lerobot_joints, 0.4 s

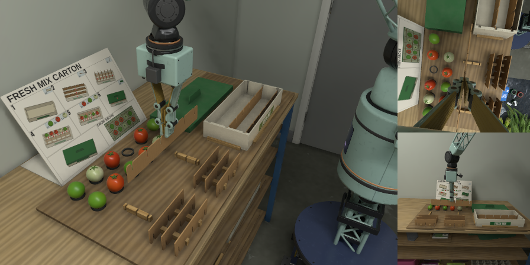R joints -44 37 98 -1 43 135, 608 556 168, 3 1 -100, -100 0 -3, 2. Torso joints 147. Base. Camera 161 1184 695, 39 -72 -58, -88 -48 1
{"j1.pos": -44.1, "j2.pos": 37.1, "j3.pos": 97.8, "j4.pos": -0.8, "j5.pos": 43.4, "j6.pos": 134.8, "grip.pos": 1, "t1.pos": 146.9, "forward.pos": 0.0, "left.pos": 0.0, "turn_left.pos": 0.0}

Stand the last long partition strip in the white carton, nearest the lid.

{"j1.pos": -38.9, "j2.pos": 32.4, "j3.pos": 107.1, "j4.pos": -1.7, "j5.pos": 39.9, "j6.pos": 130.3, "grip.pos": 0, "t1.pos": 146.8, "forward.pos": -0.1, "left.pos": 0.0, "turn_left.pos": 0.0}
